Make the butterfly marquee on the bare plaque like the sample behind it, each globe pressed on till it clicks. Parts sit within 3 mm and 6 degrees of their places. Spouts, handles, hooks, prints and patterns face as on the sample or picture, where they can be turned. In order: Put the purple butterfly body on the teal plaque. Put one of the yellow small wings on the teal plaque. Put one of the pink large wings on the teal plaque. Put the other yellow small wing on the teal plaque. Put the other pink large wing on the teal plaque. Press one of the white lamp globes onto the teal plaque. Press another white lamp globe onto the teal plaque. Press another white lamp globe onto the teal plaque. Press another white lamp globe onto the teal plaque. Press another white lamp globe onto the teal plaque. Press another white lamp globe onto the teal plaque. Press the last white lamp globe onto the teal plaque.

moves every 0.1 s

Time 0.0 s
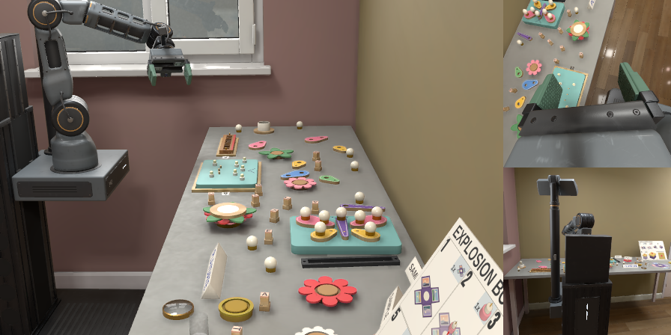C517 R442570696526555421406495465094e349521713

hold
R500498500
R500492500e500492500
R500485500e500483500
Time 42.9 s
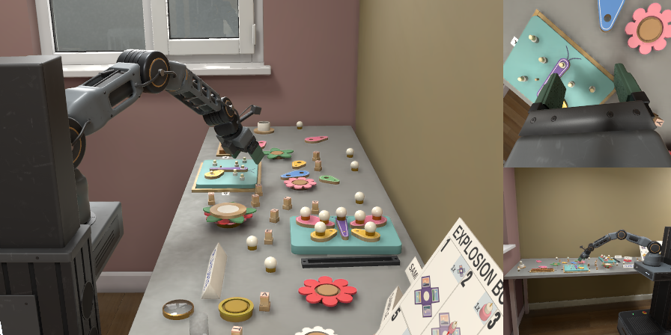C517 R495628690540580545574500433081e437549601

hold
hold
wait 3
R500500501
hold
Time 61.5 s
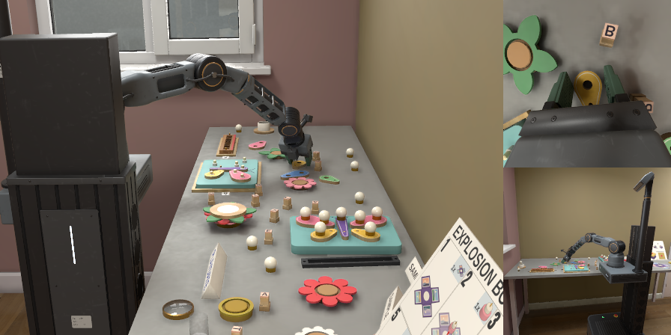C517 R538647738523580556592500462047e467561671

hold
hold
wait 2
R499489500
R498476500
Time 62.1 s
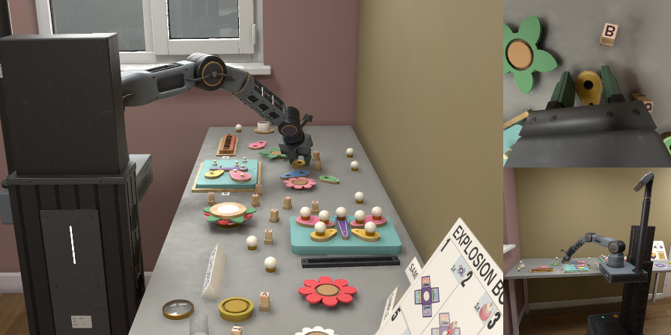C517 R538645738523580556592500462045e467559671

R494465498500497500500
R487461496500494500500
R480467493500489500500
R473477491500485500500
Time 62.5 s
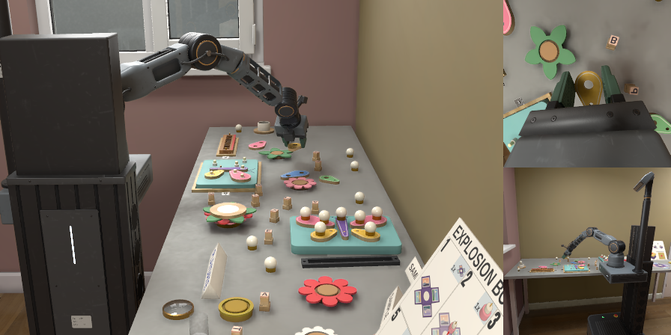C517 R532630737518580558596500471045e463544668

R469487490500483500500
R468493490500482501500
R468498490500482501500
R469501489500482500500
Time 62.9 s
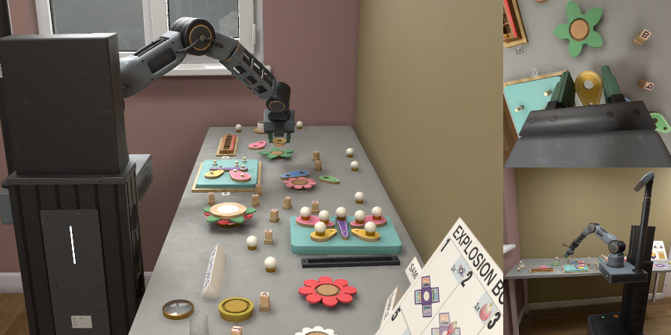C517 R519626732502580560600500497045e460535665

R469501489500482500500
R470501490500483501500
R470502490500483501500
R470502489500482500500
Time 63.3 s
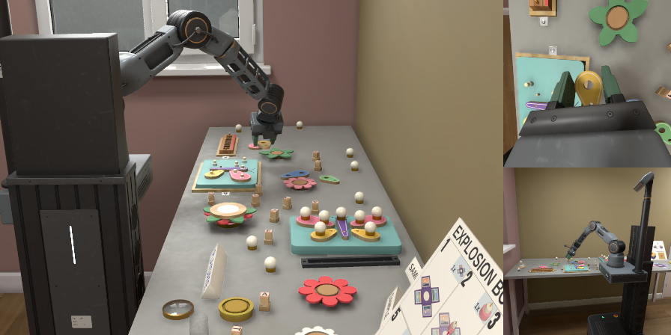C517 R505626728486580559597500523045e458530663

R469502488500482500500
R468502488500483500500
R466503488500483500500
R465503487500483501500
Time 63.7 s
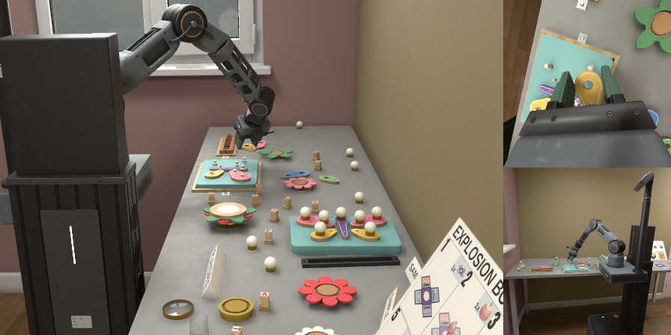C517 R491627723471580553588499548045e455526663

R462505486500487501500
R462506486500493500500
R469506488499497500500
R479504492
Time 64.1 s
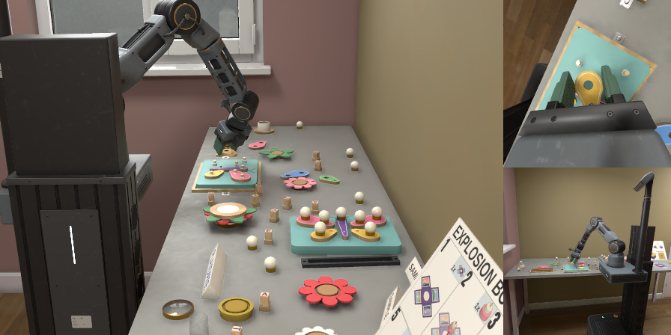C517 R475630717465580548580500559045e451522662

R490502496
hold
hold
hold
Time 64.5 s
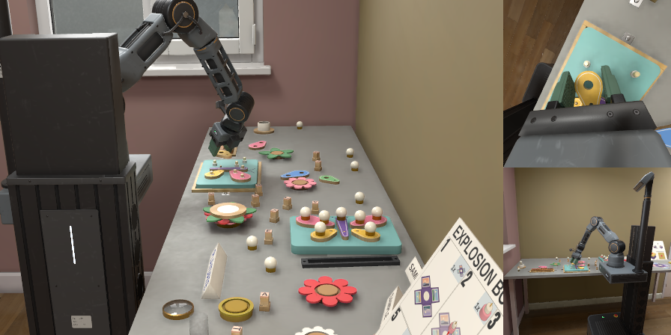C517 R472630716464580548580500560045e450521662

R492502510
R485506519500499500500
R486513518
R491517511
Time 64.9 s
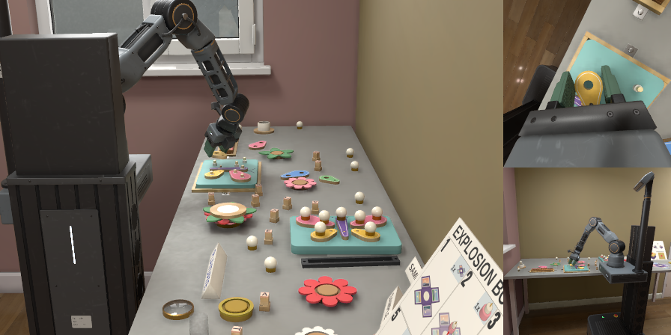C517 R468634722464580548580500560045e449523667

R496515505
R499512502
R500512500
R501511500
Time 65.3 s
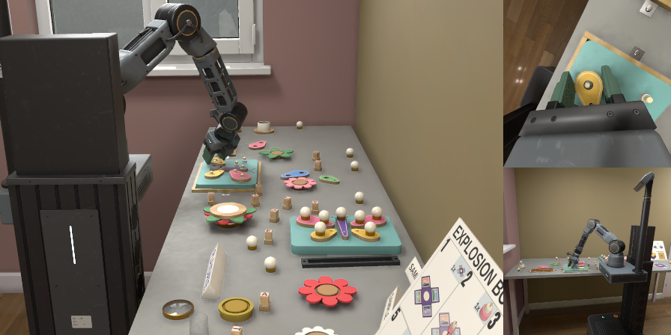C517 R467639723464580548580500560045e451527669

R501508500
hold
hold
R500500500500500500511
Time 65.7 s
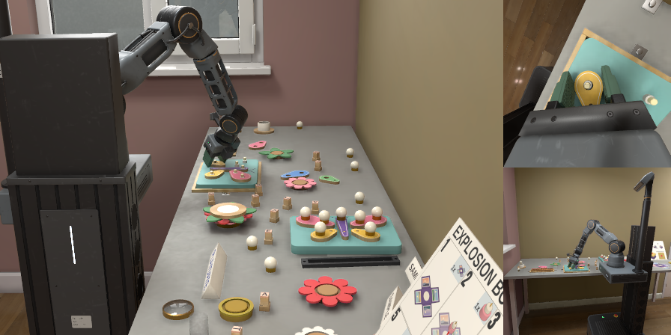C517 R467641723464580548580500560045e451528670

hold
hold
hold
hold
hold
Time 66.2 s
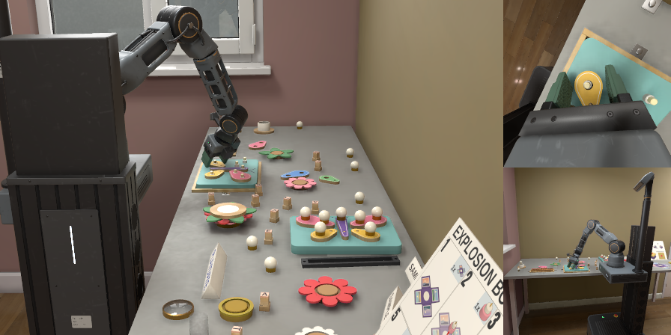C517 R467641723464580548580500560056e451528670

R500488500
R501476498500501500525
R506470488500505500500
R512470477500510500500
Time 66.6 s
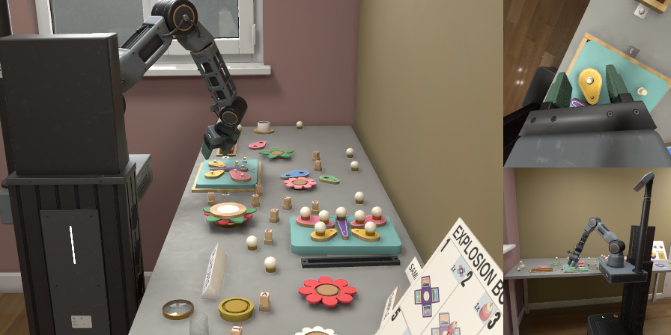C517 R467634722465580548581500559058e448522666

R516479469499515500500
R517490466499517499500
R518497466499517499500
R518501466499517500500
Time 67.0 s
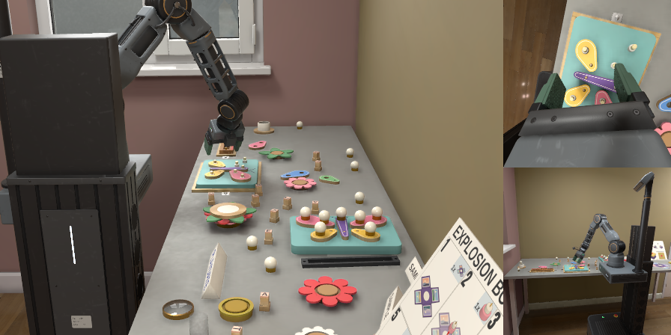C517 R476626706479581555593500536081e446514655

R517502467498518500500
R517501469498518499500
R517502469499517499500
R517502468499517500500
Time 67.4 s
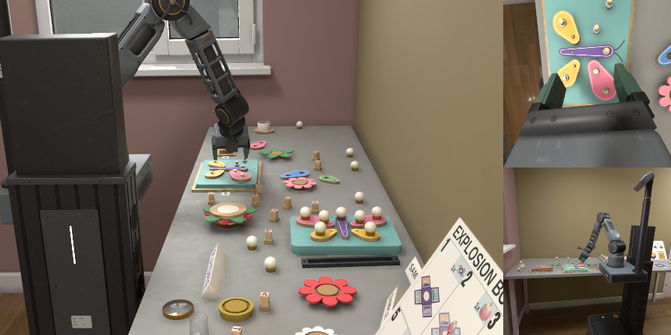C517 R483627691495582557600500509081e447511647

R517501468498517500500
R517502468498518500500
R518502467499518500500
R518502465499517500500
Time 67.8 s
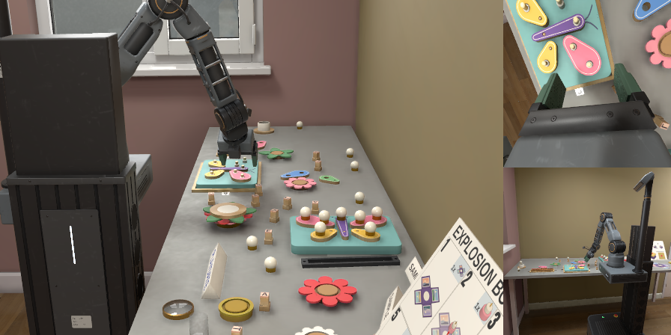C517 R491628677510583555598500482081e448510639

R518501464498517500500
R518501465498516500500
R515501472499512500500
R510501480499508500500
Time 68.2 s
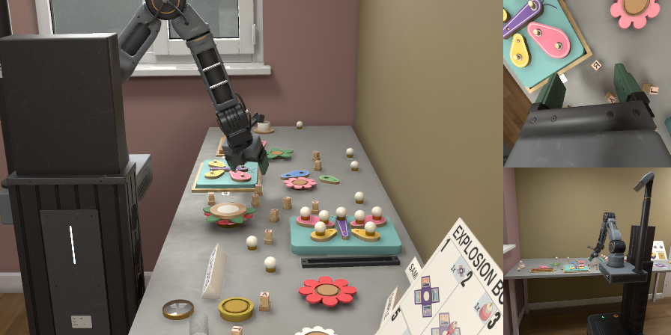C517 R498628662522584550591500460081e449510633

R505501490499504500500
hold
hold
hold
hold
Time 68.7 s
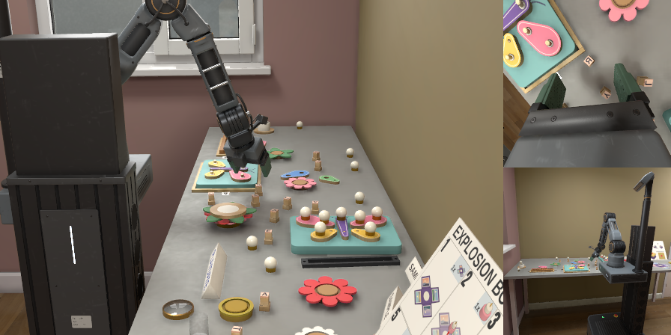C517 R499629659524584548590499456081e449510632

hold
B504500500
B511500500
R500500501 B519500500
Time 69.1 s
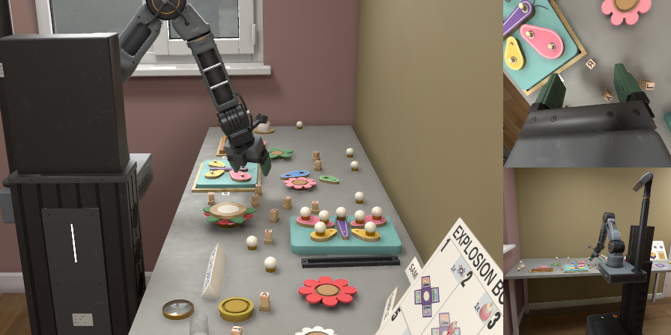C517 R499629662524584548590499456081e449510634

B527500499
B534500499
B541500499
B547500499
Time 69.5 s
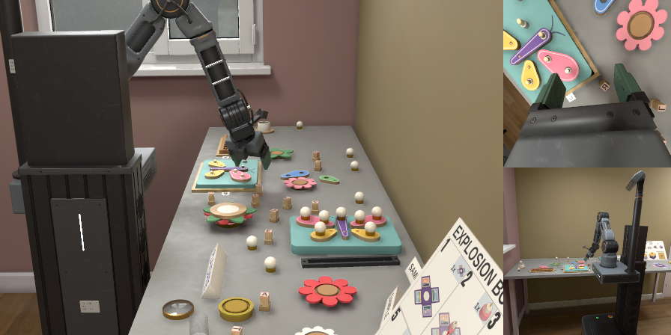C517 R500629678524584548590499456081e449510648

B553500499
B558500499
B562500499
B564500499
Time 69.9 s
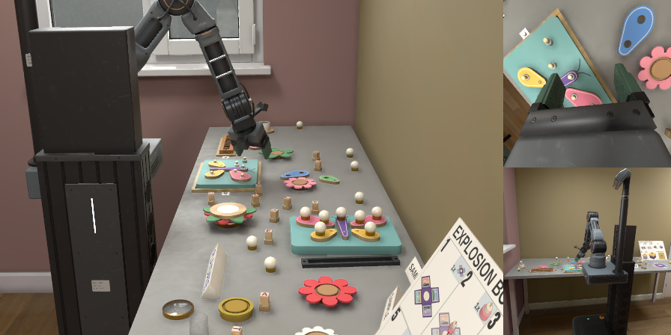C517 R501629704524584548590499456081e450510674

B567500499
B569500499
B570500499
B569500499
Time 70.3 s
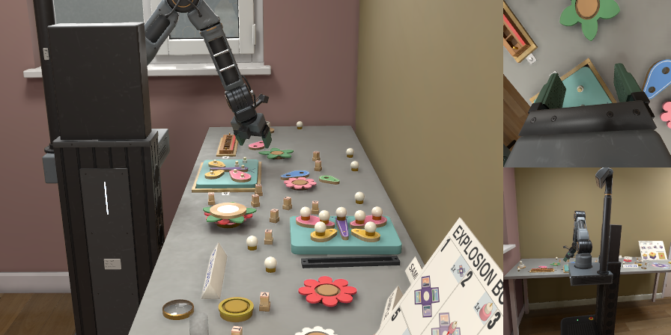C517 R502629735524584548590499456081e451510704

B568500499
B566500500
B563500500
B558500499
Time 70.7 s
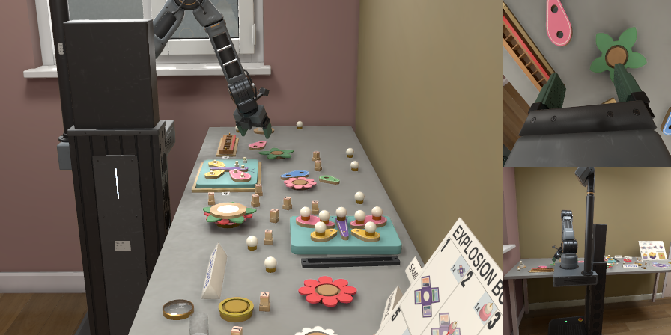C517 R503629764524584548590499456081e452510734

B554500499
B549500499
B543500500
B536500500
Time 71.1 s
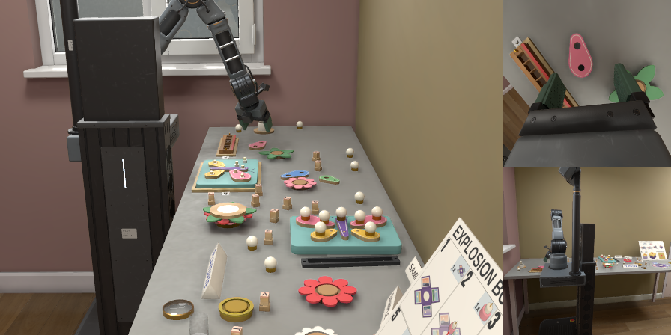C517 R504629783524584548590499456081e453510755

B529500500
B522500500
B514500500
B506500500
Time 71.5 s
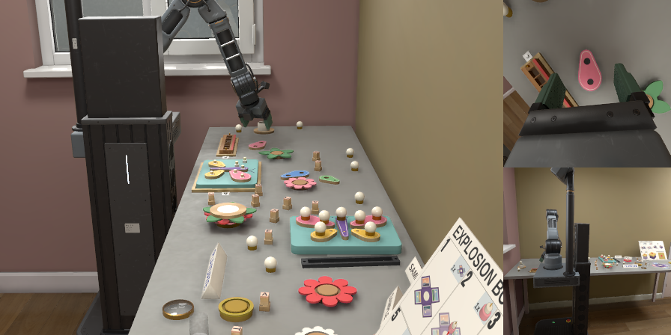C517 R504629793524584548590499456081e454510766

hold
hold
hold
R500512501
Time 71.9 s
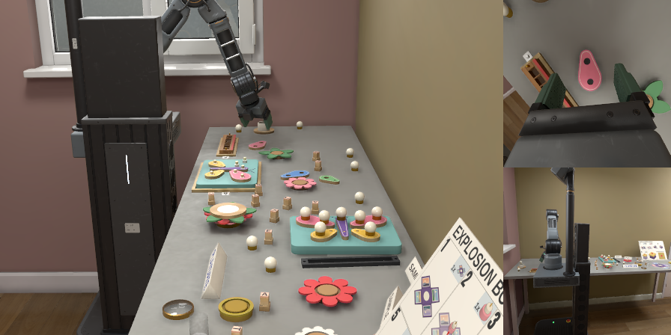C517 R505629793525584548590499456081e454510766

R500524501
R500533502
R500535501
R500528500500499500500
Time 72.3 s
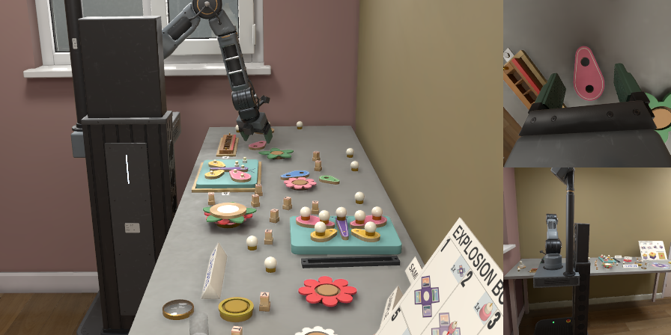C517 R504644793524584548590500456081e464519767

R500518500
R500509500
hold
hold
R500500500500501500474
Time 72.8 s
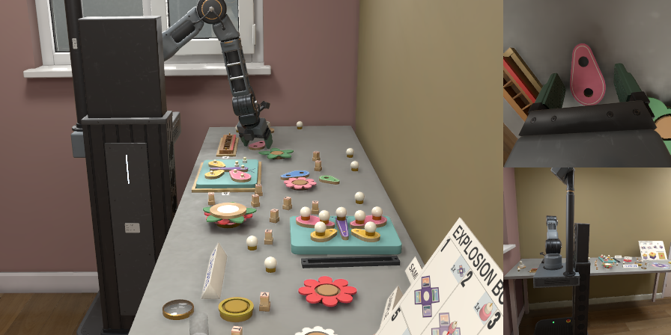C517 R504647793524584548590500457081e467523767

hold
hold
hold
hold
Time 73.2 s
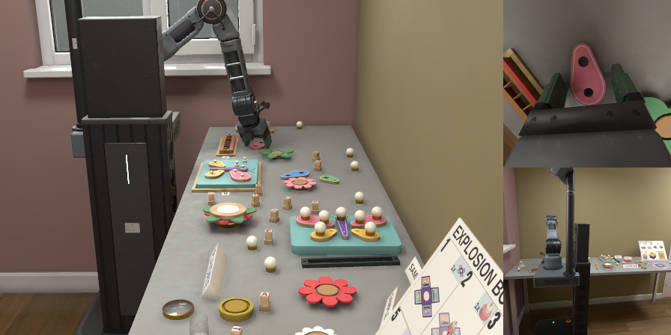C517 R504647793524584548590500456069e467523767

hold
hold
hold
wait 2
R500489499500500499500
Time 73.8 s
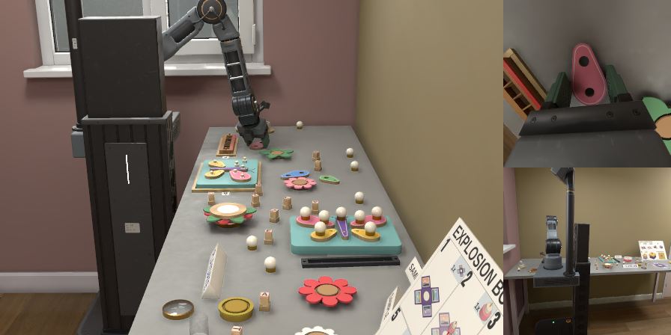C517 R504647793524584548590500456057e467523767

R500477499500500497500
R500469496500502496500
R499468493500506496500
R499476492499510500500
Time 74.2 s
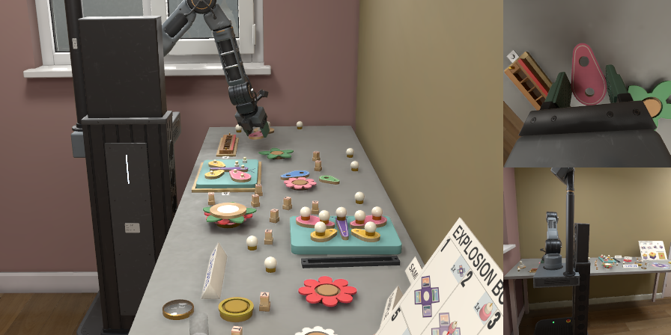C517 R504637792529583547588496453057e458514766

R499485491498514503500
R500490491498516504500
R499492490499516505500
R498494489499515505500
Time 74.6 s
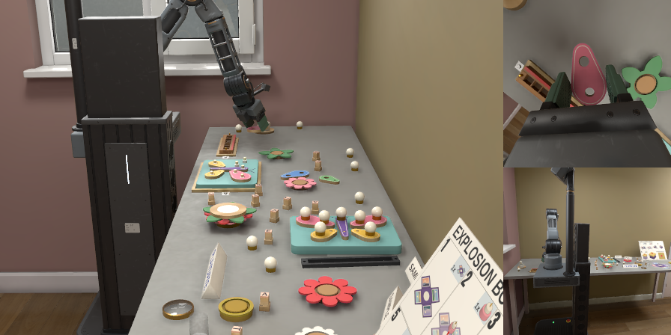C517 R504629787535586537574499433057e451508766

R499495489498516504500
R499496489498516504500
R499496489499516504500
R499497488499516504500
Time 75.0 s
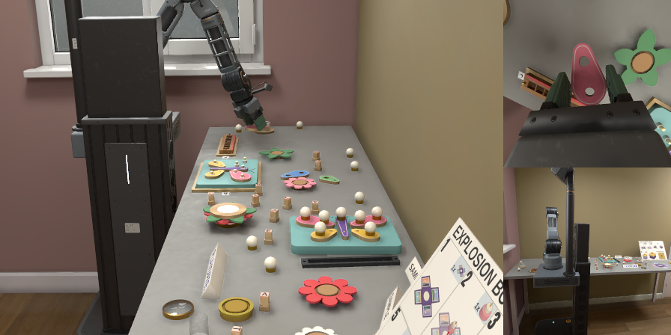C517 R503627782538589527556501417057e447506766

R498498488499516504500
R498499489499516504500
R499500489499516503500
R499500489499515503500
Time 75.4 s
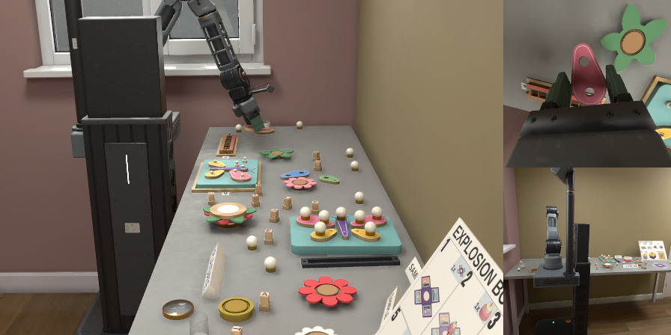C517 R503627777538591516533503406057e445505766

R498500489500515503500
R498500489500516503500
R498500489499517503500
R499500490499516503500
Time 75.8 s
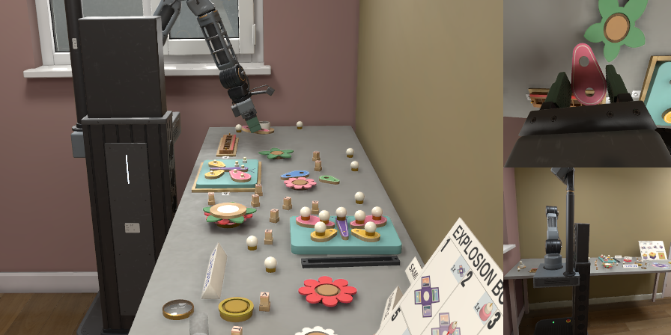C517 R502627773537593508512503401057e445504766

R499501490499516503500
R499500490499516503500
R498500490499516502500
R498500490499516502500
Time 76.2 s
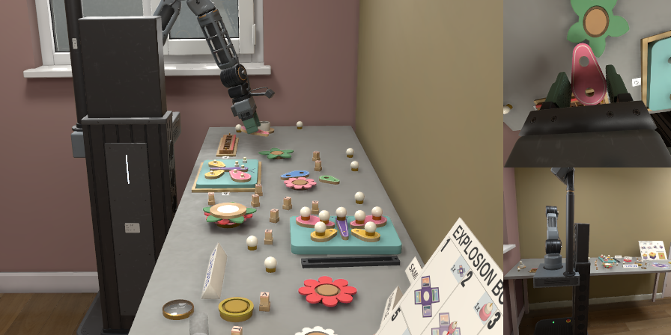C517 R501627768534594497487502401057e445504766

R498500489499516502500
R498500490499516501500
R498501490498516501500
R498501490498517501500
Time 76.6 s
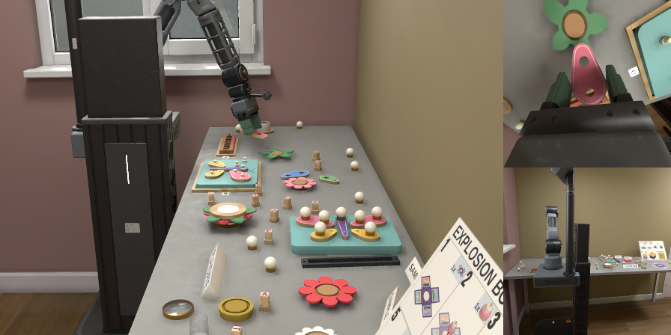C517 R500627764530595488462500407057e445504766

R498500490499517501500
R498500490499516501500
R498500490498516500500
R498500490498516500500
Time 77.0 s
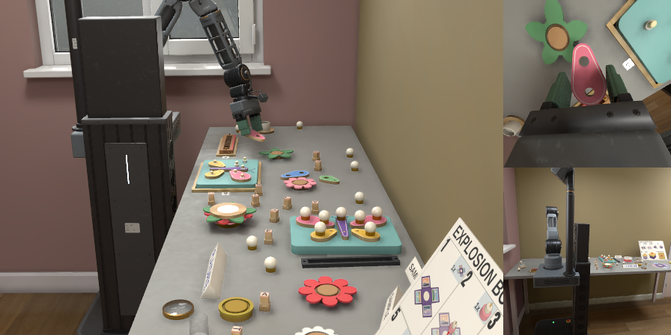C517 R499627759524595479440497420057e446505766

R498500490498516500500
R498500490498516500500
R498500490498516500500
R498501490498516500500
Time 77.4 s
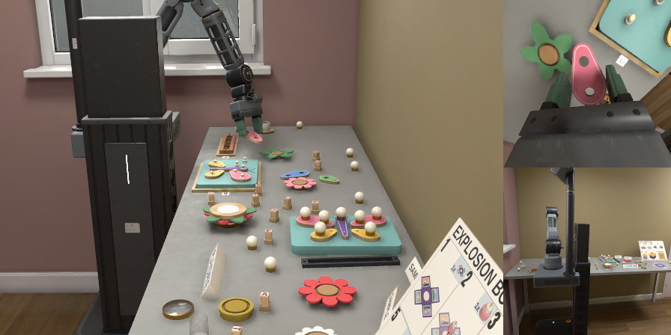C517 R498627755518594471422495438057e448506766

R497501490498516500500
R497500490497516499500
R498500490497516499500
R498501491497516499500
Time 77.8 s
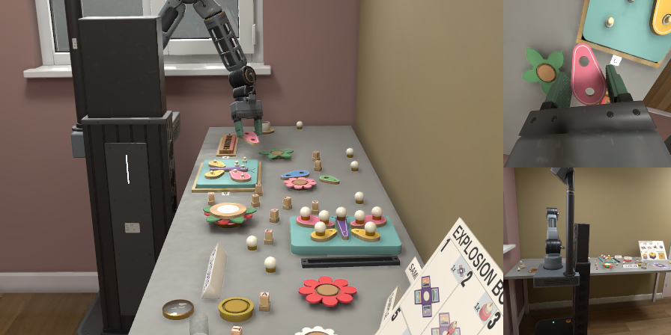C517 R497628749509592463408494462057e450507765

R497501490497516499500
R497500490497516499500
R498500490497516499500
R498501490497516499500
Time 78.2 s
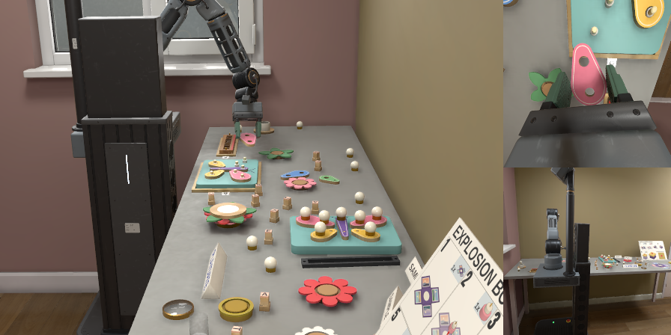C517 R496628745501590457401495487057e452509764

R497501490496516499500
R497501490496516499500
R497501490496516499500
R497501489496516499500
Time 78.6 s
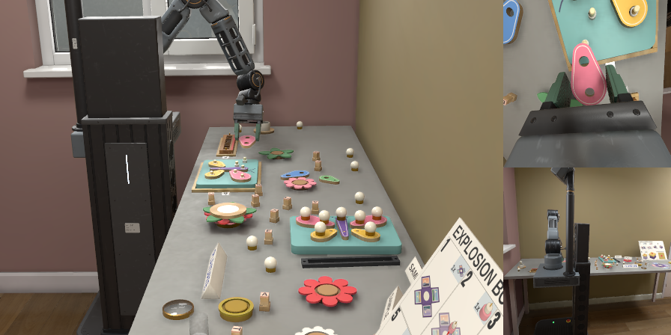C517 R494628740491588453401496512057e455511763

R497502489496516499500
R498501489496516499500
R497502488496515499500
R495504480497514499500
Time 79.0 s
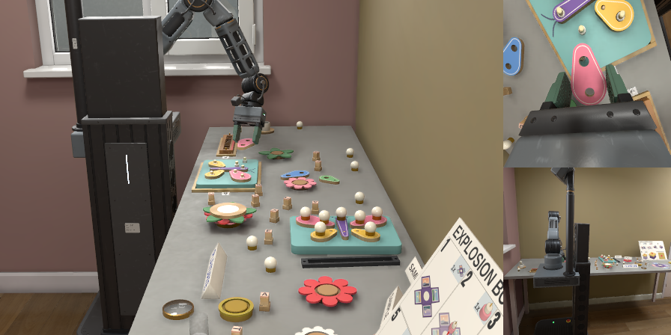C517 R493629736482585451406499533057e458514761

R494506473498513500500
R495506475499510500500
R497505482500507500500
R498503491
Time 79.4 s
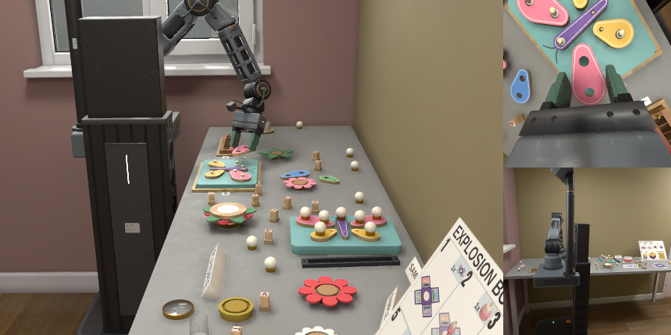C517 R491632725473584454414500550057e460516754

hold
hold
hold
R499502495500501500500
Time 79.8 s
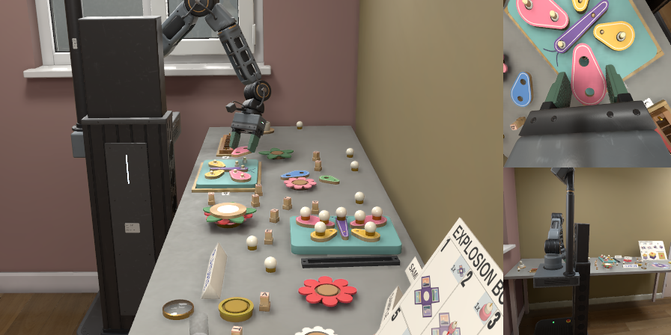C517 R491632724473584454414500551057e460516754

R497506492
R498509493
R499510497
R500511500
